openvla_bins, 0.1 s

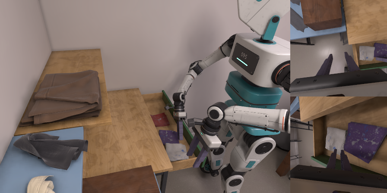R 223 263 1181, 4 100 -4, -11 4 99, 16. L 208 271 808, -23 84 50, -24 -54 80, 50. Base. Camera 1575, 3 -83 -55

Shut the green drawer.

124 114 128 128 128 128 48 128 128 128 128 128 128 100 128 128 128
